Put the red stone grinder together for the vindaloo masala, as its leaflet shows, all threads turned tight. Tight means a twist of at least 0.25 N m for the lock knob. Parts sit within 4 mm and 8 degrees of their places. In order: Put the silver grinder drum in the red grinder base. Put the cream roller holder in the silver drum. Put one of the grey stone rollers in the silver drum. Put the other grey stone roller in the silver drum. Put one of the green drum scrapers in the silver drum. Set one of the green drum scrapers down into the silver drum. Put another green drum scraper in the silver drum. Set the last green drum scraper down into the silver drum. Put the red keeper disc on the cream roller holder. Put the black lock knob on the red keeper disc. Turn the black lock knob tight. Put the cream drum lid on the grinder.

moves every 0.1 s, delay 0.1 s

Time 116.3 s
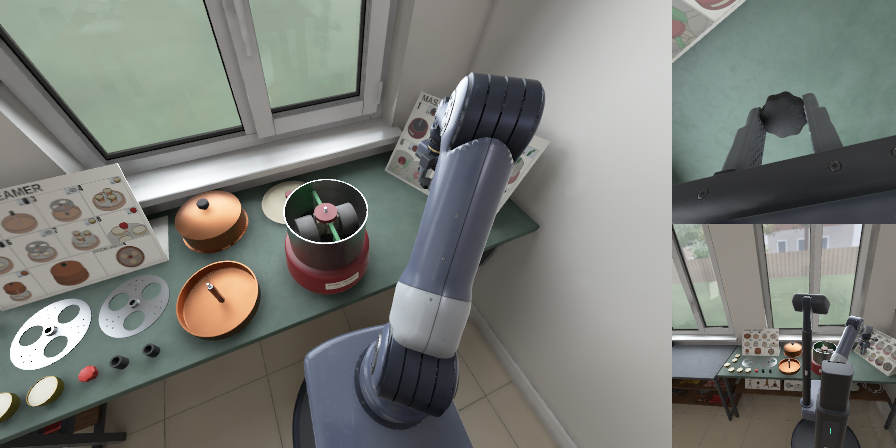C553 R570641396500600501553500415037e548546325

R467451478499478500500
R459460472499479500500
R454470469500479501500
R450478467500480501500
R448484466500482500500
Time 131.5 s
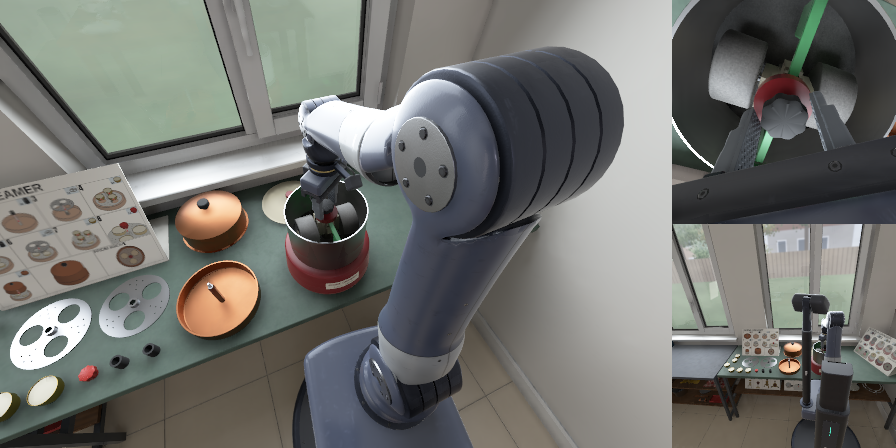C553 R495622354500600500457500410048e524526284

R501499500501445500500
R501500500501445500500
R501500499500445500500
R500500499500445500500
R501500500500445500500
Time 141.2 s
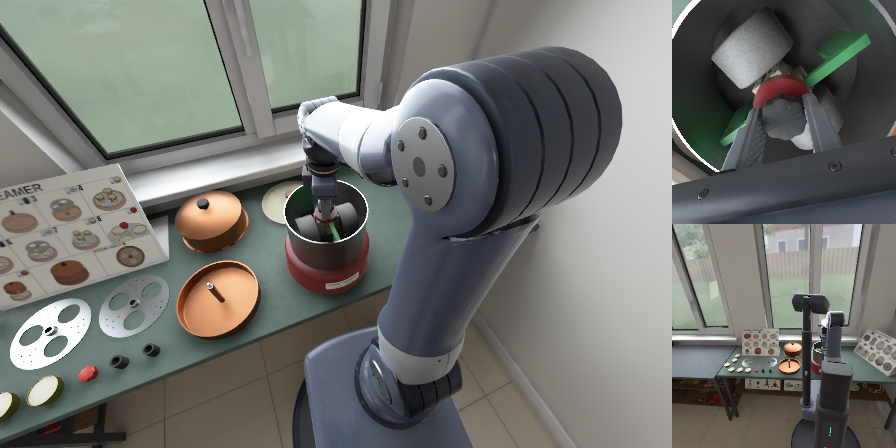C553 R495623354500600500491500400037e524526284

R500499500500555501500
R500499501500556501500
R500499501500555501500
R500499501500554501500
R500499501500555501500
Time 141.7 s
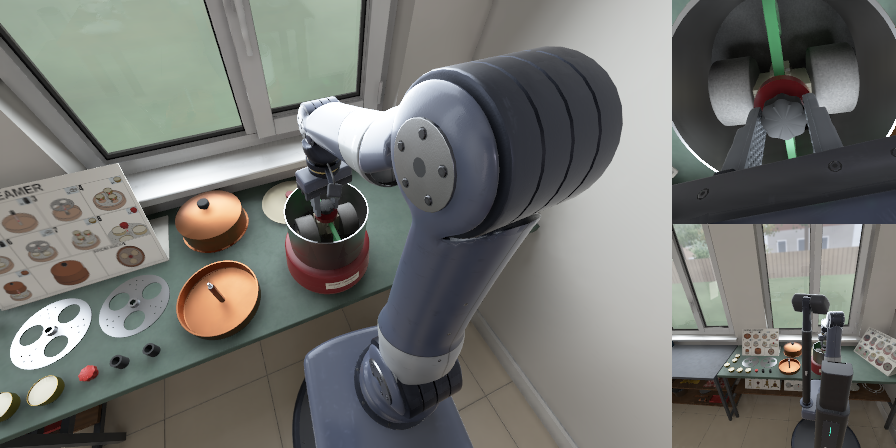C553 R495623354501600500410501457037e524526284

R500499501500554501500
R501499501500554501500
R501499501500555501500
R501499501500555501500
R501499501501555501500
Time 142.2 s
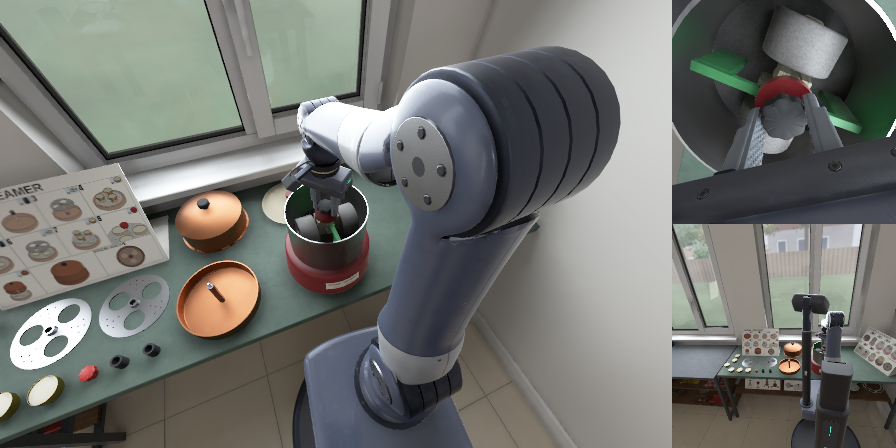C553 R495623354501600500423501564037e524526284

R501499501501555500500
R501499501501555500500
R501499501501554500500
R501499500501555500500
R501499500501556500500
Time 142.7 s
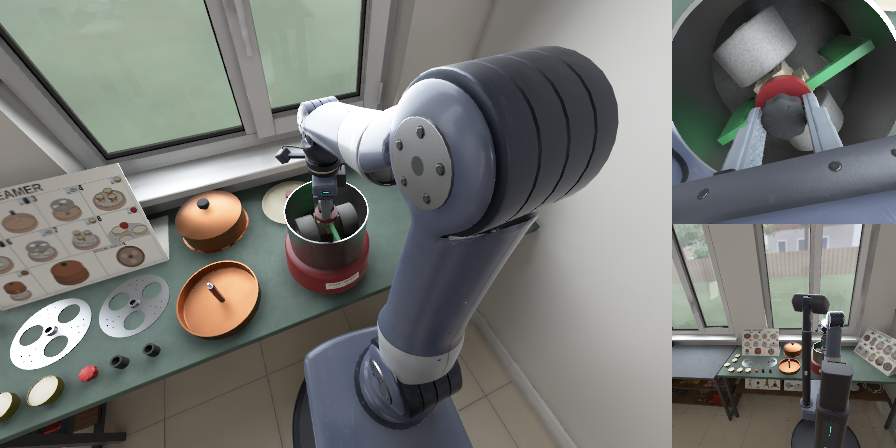C553 R495623354501600500505500600037e524526285

R501499500501556500500
R501499500501551500511
R501499500500532500500
hold
hold
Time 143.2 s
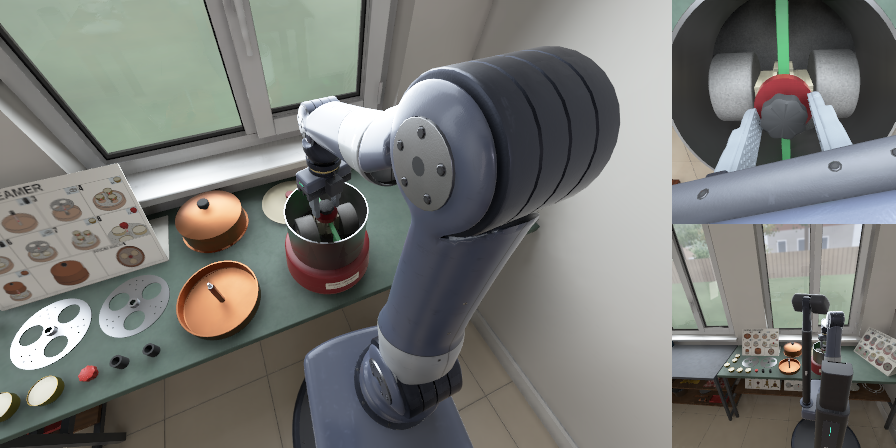C553 R495622354500600500581500558048e524526284

R501500500501496500500
R501500500501477500500
R501500499500457500500
R500500499500448500500
R500500500500447500500
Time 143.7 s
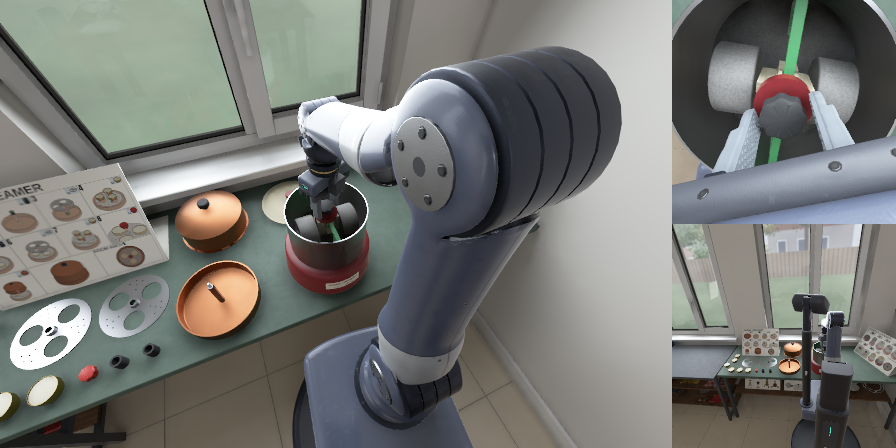C553 R495623354500600500558500581048e524526284

R500499500500447500500
R501499500500447500500
R501500500500446500500
R501500500500447500500
R500500500500446500500
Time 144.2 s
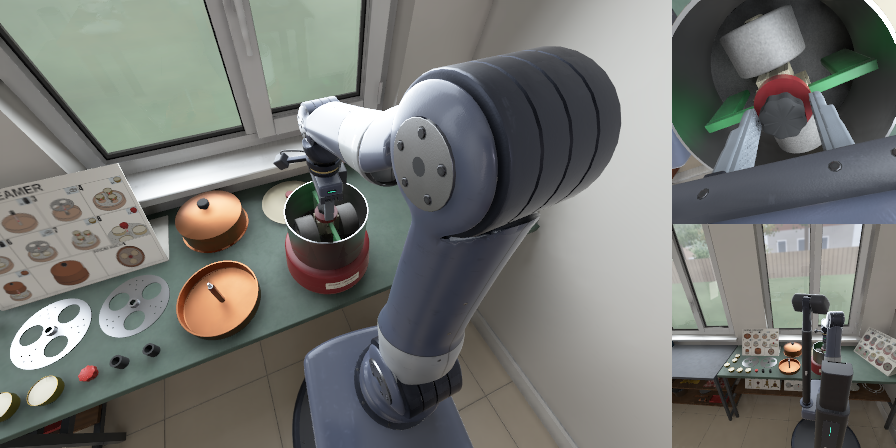C553 R495623354500600500463500593048e524526284

R500499500500447500500
R501500499500446500500
R501500499500447500500
R501499500500446500500
R500499500500447500500
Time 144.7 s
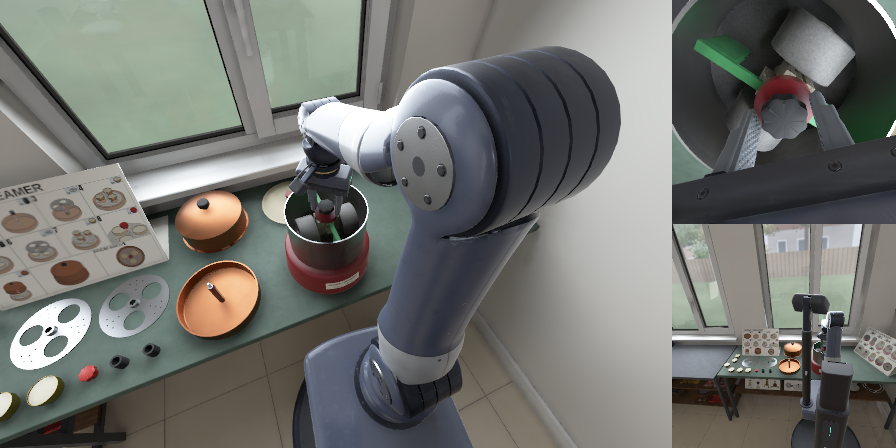C553 R495623354500600500402500517048e524526284

R500500500500447500500
R501500500500447500500
R501500500500446500500
R501500499500446500500
R500499499501446500500
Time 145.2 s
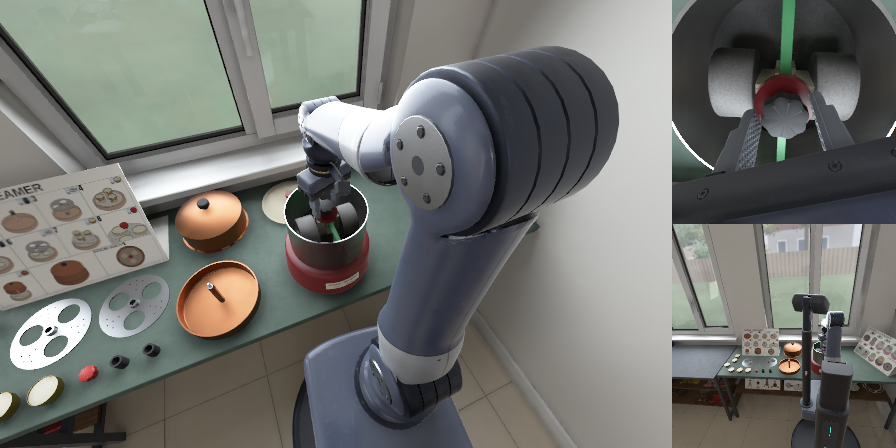C553 R495623354500600500433500426048e524526285

R500499500501451500500
R501500500500469500500
R501500500500488500500
R501499500500498500500
R500499500500500500476
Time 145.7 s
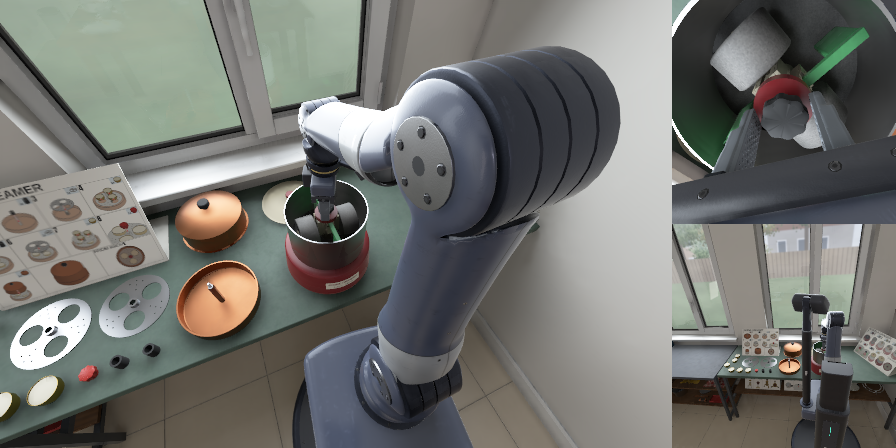C553 R495623354500600500495500400048e524526284

R500500500
hold
hold
hold
hold
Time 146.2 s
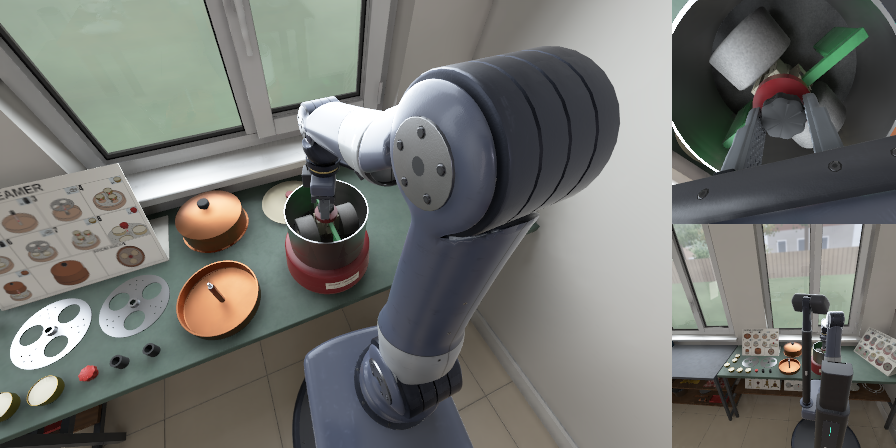C553 R495623354500600500496500400037e524526284

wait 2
R501500500500523500500
R501500500500546500500
R501500500500554500500
R501500500500553500500
R501500500500553500500
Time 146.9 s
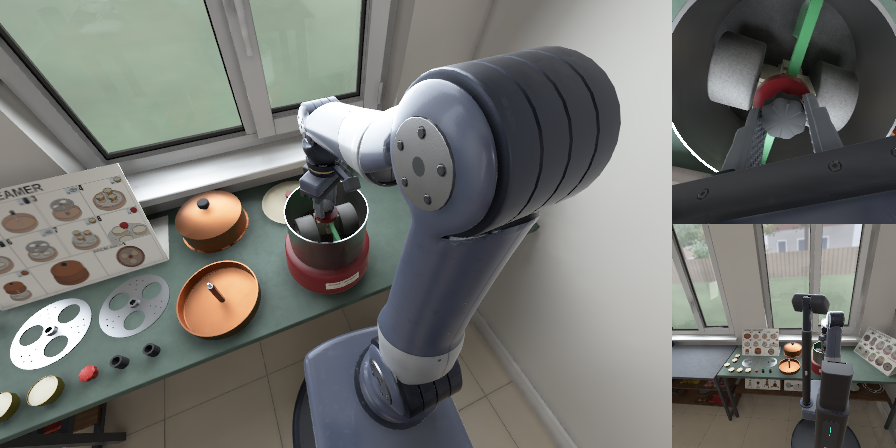C553 R495623354500600500436500423037e524526284

R501500500500553500500
R501500500500553500500
R501500500500555500500
R501500500500554500500
R501500500500554500500
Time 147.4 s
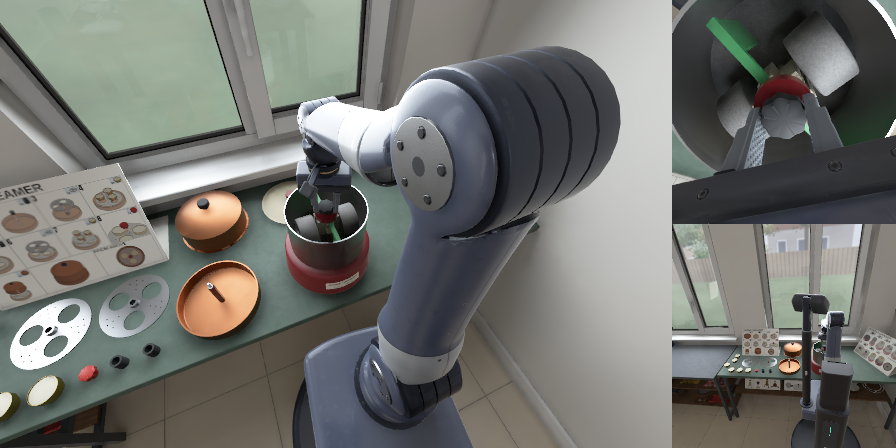C553 R495623354501600500401500513037e524526284

R501500500500554500500
R500500500500553501500
R500500500500553500500
R500500500500554500500
R500500500500555500500
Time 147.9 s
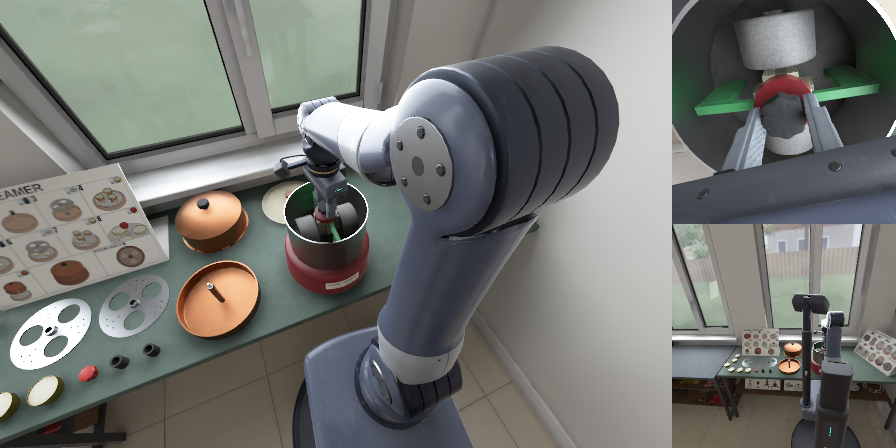C553 R495623354501600500468500595037e523526284

R500500500500554500500
R500500500500555500500
R501500500500489500500
hold
hold
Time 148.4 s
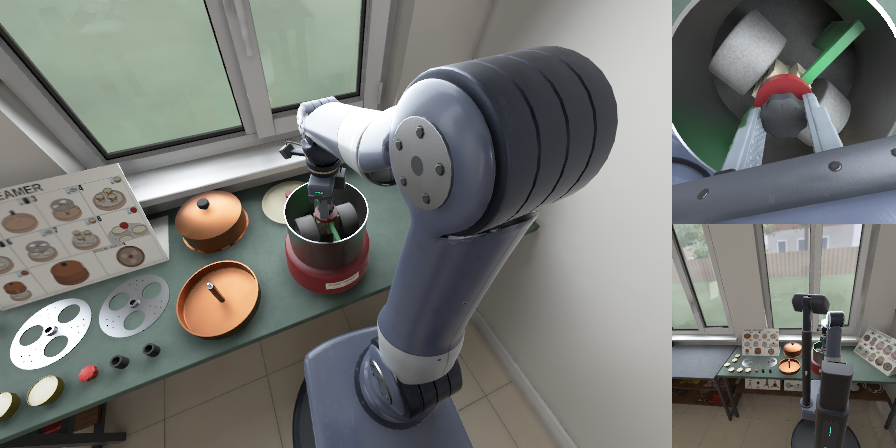C553 R495623354501600500504500600037e523526285

hold
hold
R500500500500505500500
R500500500500511500500
R500500500500510500500
hold
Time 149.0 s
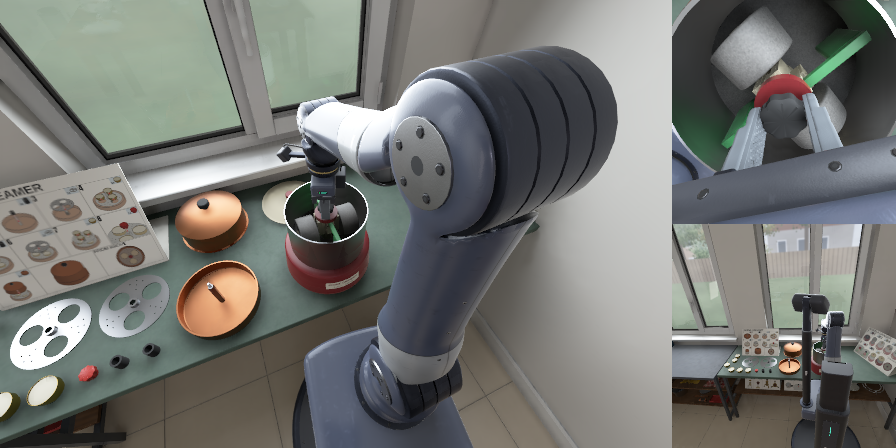C553 R495623354501600500505500600036e523526285

hold
R500500500500501500516
hold
hold
hold
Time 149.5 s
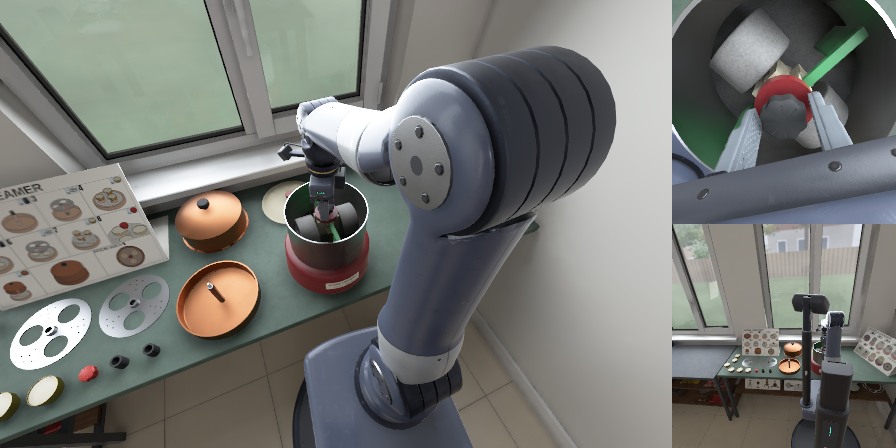C553 R495623354501600500508500600052e523526285

hold
hold
hold
R501499500
R502499500
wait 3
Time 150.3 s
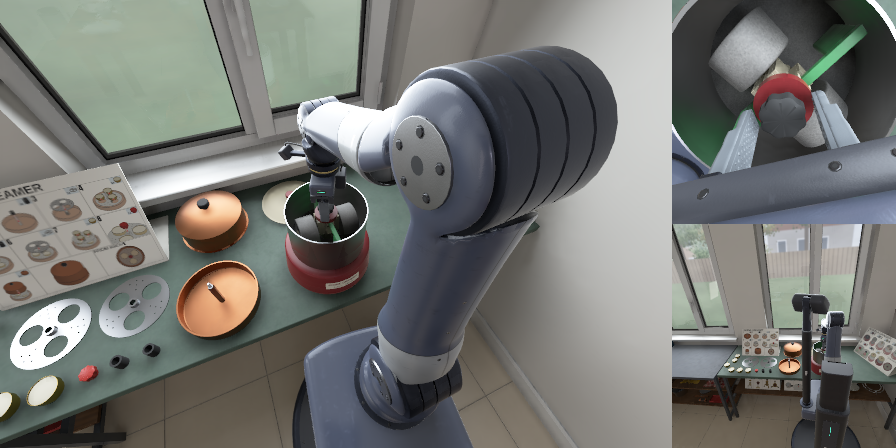C553 R496623354501600500508500600052e523526285

R501493500
R500485500
R500478501500501500500
R498475503500503500500
R493475511500504501500
R487479522500505501500
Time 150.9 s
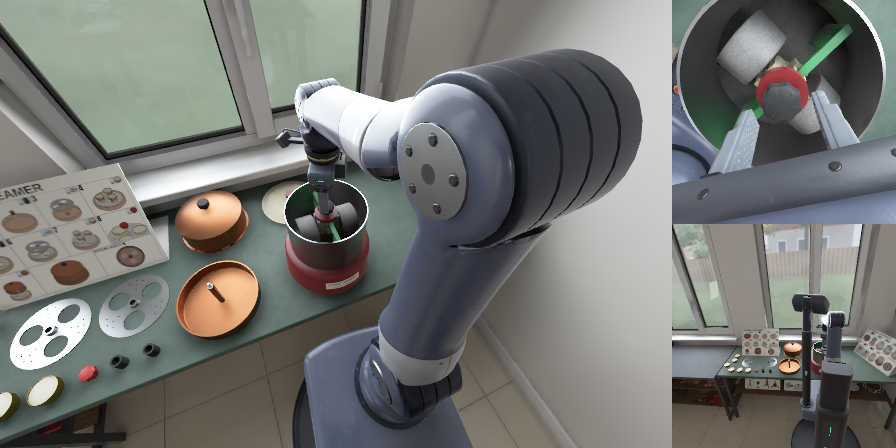C553 R495614355501600500511500599052e525525282

R480489535500507500500
R474499545500508500500
R471508550500507500500
R471514551500507500500
R471518550501507500500
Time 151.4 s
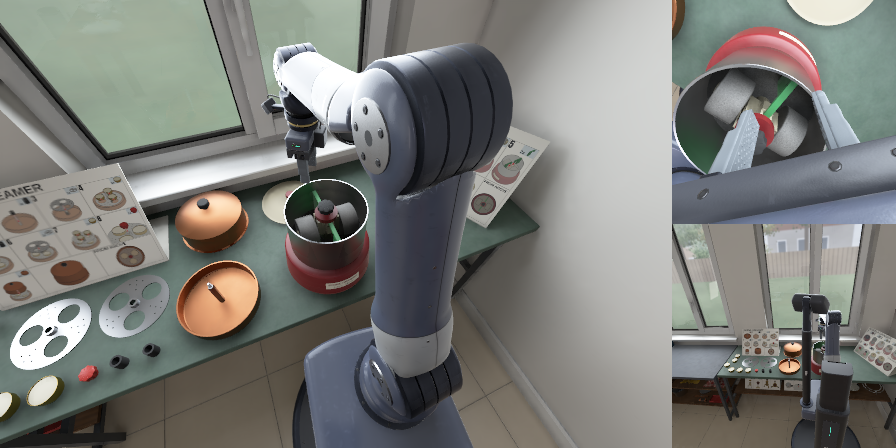C553 R484610375501600500523500597052e516531300

R471522549501507501500
R473528546501507501500
R475535543501507501500
R479543536501507501500
R484549528501508501500
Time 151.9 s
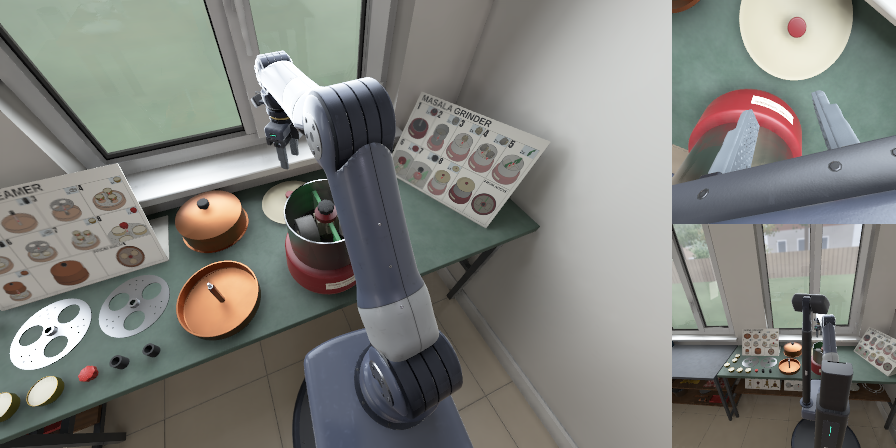C553 R468624401501600500536500593052e503549326

R488554520501508500500
R492556514501507500500
R496552508501506501500
R499544503501505501500
R501532500500503501500
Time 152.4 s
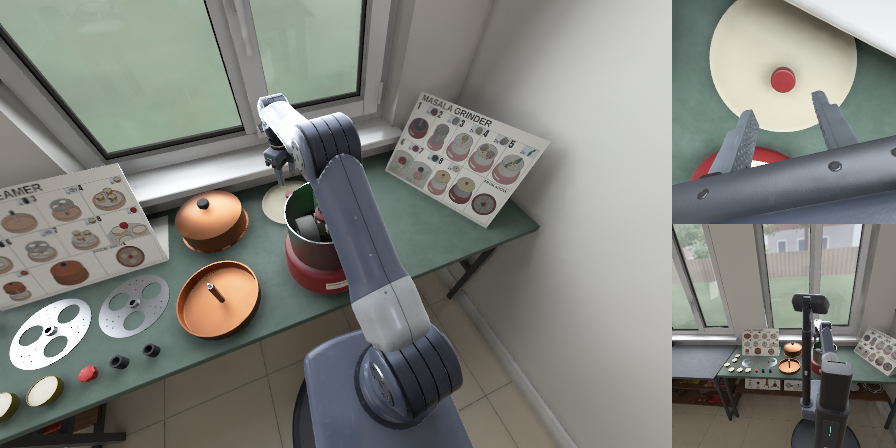C553 R462652411500600500548500588052e497568338

R501521499500502500500
R501509499
hold
hold
hold
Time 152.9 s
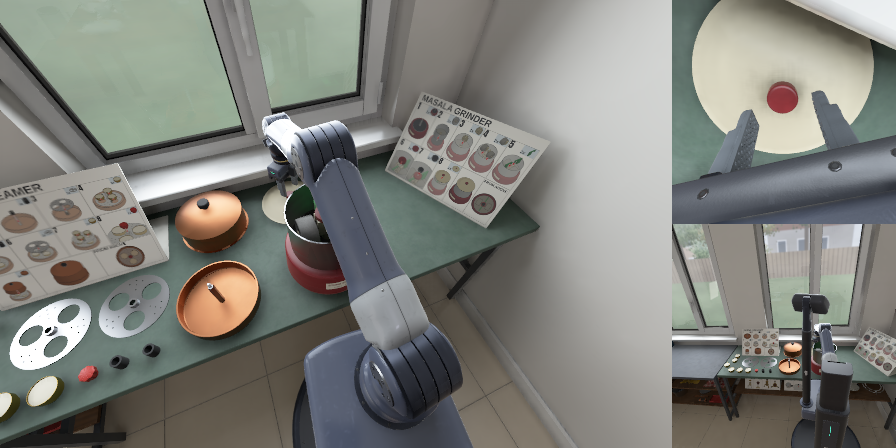C553 R462663411500600500551500586052e495572341

R501504500
R500509499
R500515499500501501500
R501517499
R501515499
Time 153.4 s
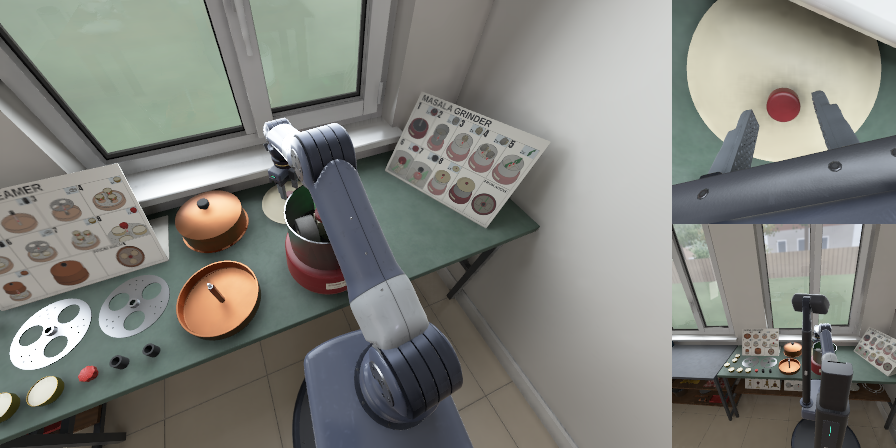C553 R462668411499600500552500586052e495573341

R501510499
R501505499
hold
hold
R500498500500500500465
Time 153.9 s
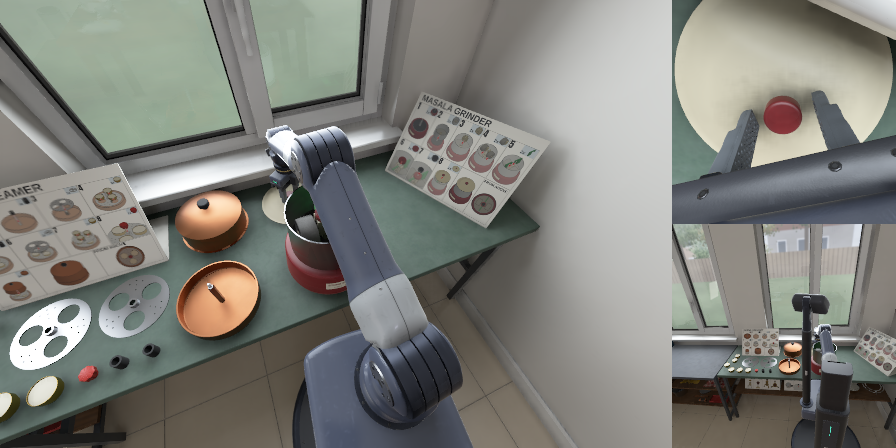C553 R462672411499600500552500586052e495576342

hold
hold
R501500499
hold
hold
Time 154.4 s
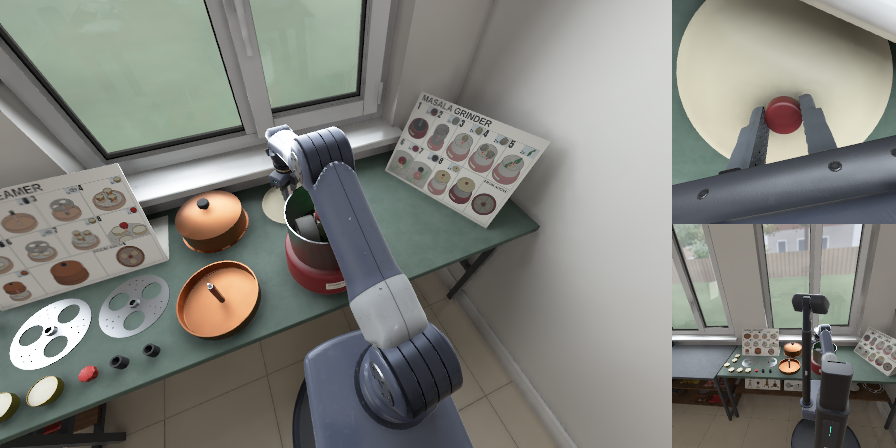C553 R462672411499600500552500586031e495576343

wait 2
R501494498
R500488496
R496486487
R492486477
R490478473
R492468475500501500500
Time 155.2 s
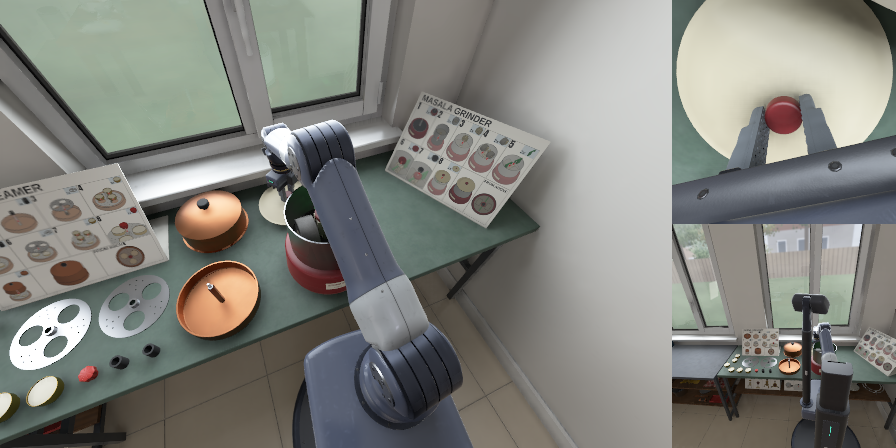C553 R460666404500600500552500586031e494566336

R495455483
R498445492
R500440497
R501439499
R501439499500501500500
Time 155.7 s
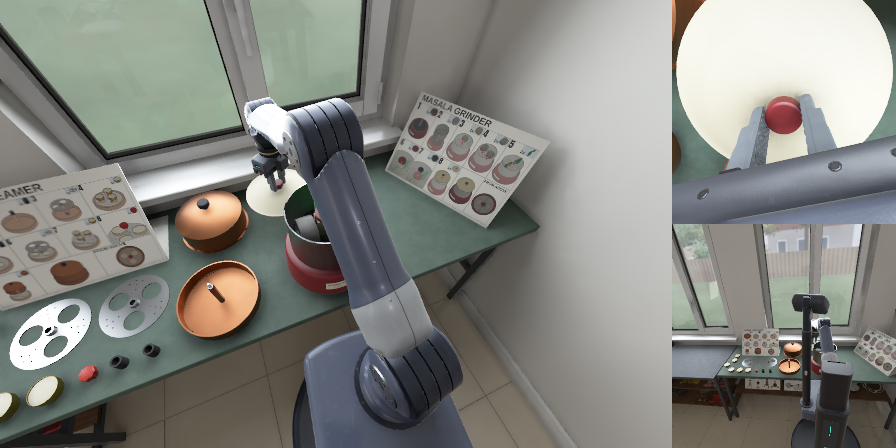C553 R457643398500600500553500585031e496555328

R502439498
R505439494
R510441490
R517447481500501500500
R524456473
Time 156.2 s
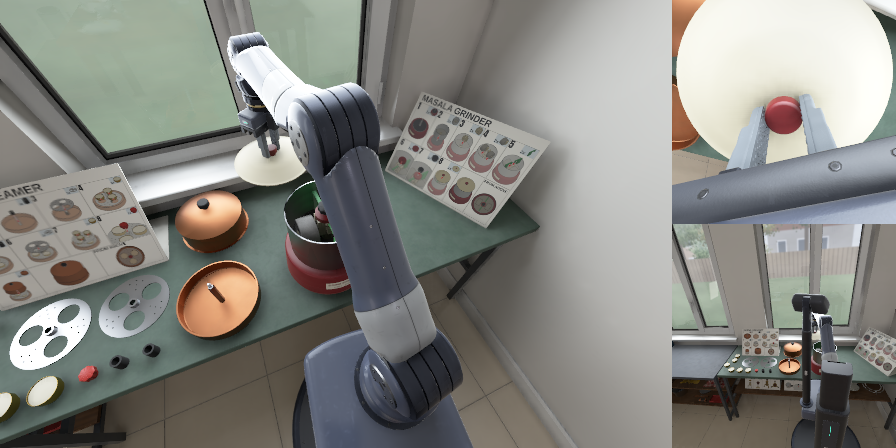C553 R460607395499600501554500584031e502545319

R531468466
R534481463
R530491467499501500500
R524498473
R522502475
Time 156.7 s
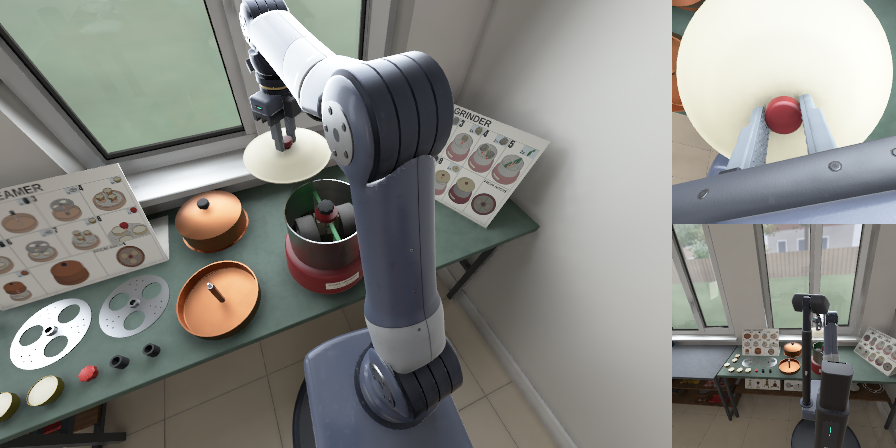C553 R475595378499600500555500584031e514531301

R524503473
R530506467
R534511462500501500500
R532516465
R525520472
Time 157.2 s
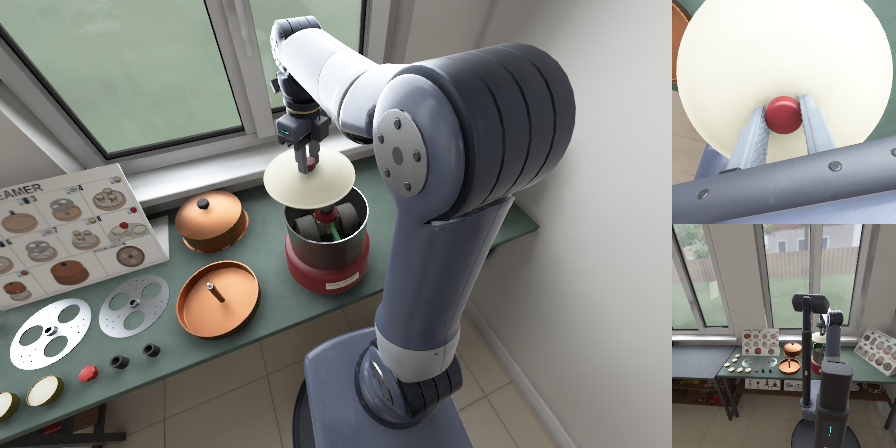C553 R488599362499600500555500583031e522526286

R515519483
R507515493
R502508498
hold
R500500500
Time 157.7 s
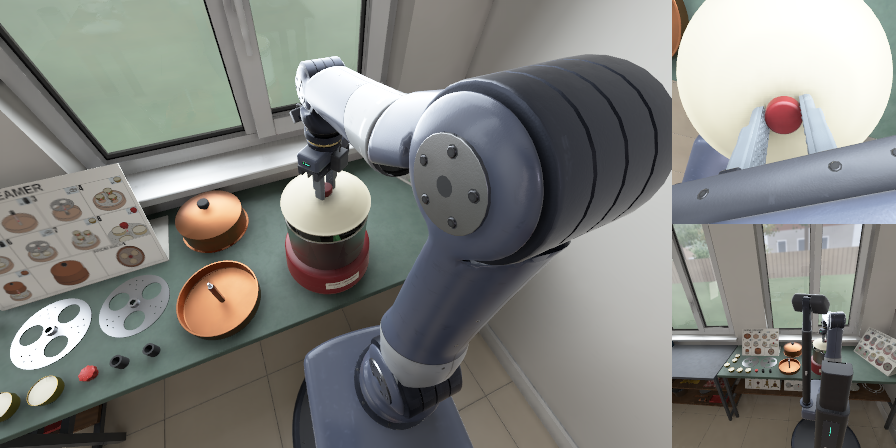C553 R496608354499600500556501583031e526525279

hold
R501500500
R501504499
R501509499
R501512499
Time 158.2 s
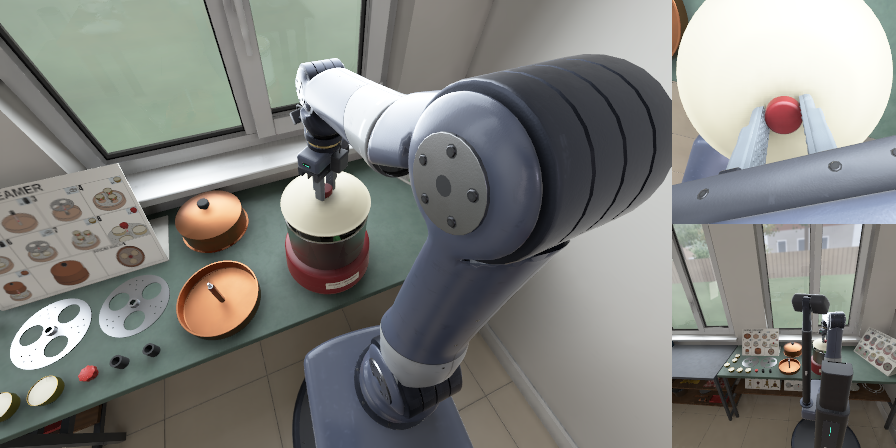C553 R495609354499600500556500583031e526525280

R501511499
R500509499
R500507499
hold
R501500500
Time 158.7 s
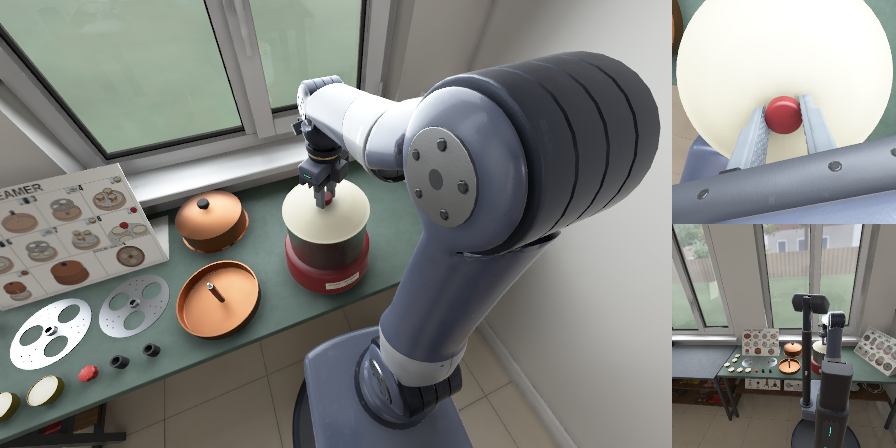C553 R495615354499600500555500583031e525525281

hold
hold
R500500500500500500519
hold
hold
hold
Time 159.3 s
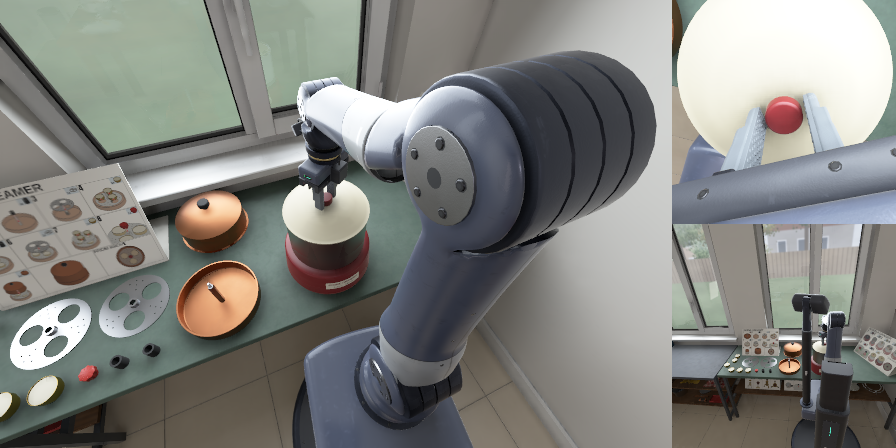C553 R495615354499600500555500583042e525525281

hold
hold
R501493500
R501485500
R501474499
R501466499
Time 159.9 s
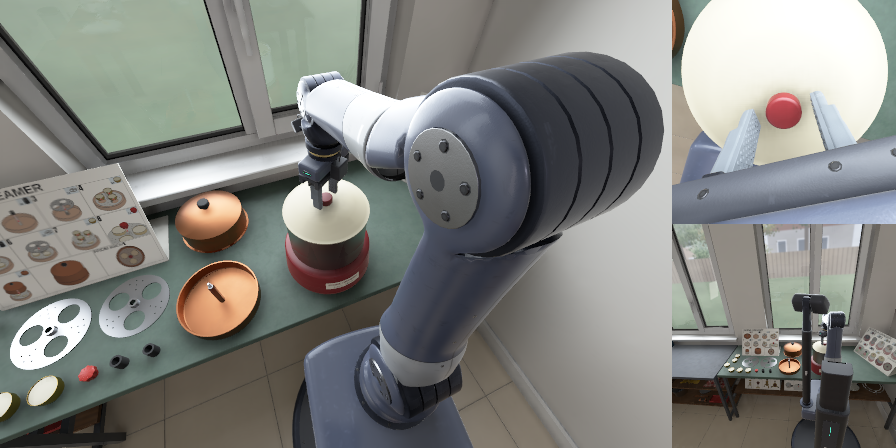C553 R495612354499600500555500583050e525525280

R501461500
R501462500
R501471500
R500482500
R500491500
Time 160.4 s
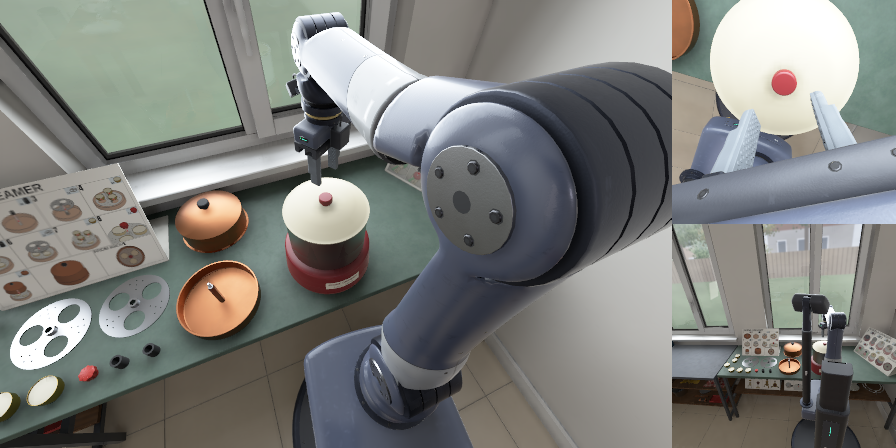C553 R496593354499600500556500583050e527524276

hold
hold
hold
hold
hold
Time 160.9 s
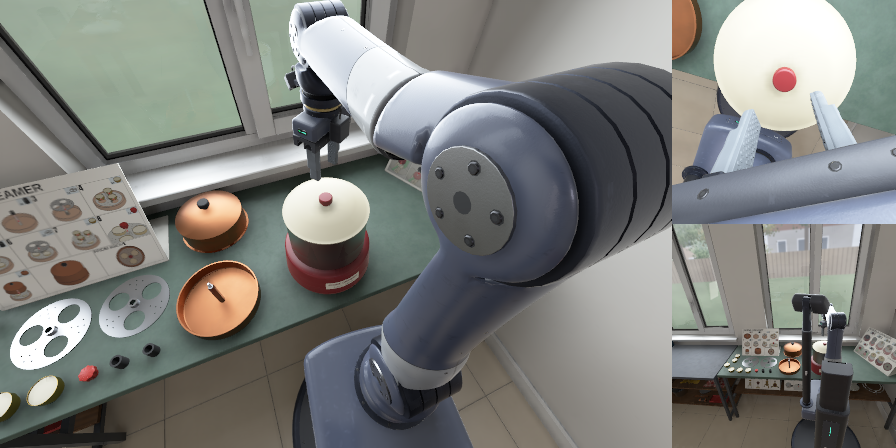C553 R495591354499600500556500583050e527524276

hold
hold
hold
hold
hold
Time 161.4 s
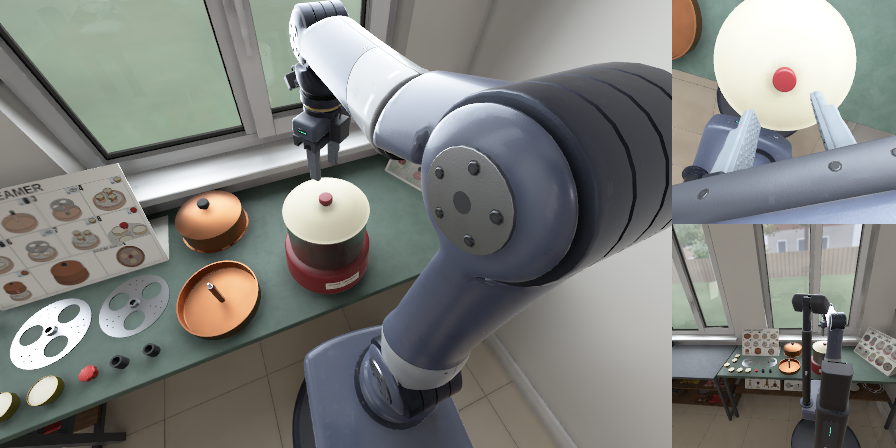C553 R495591354499600500556500583050e527524276

done
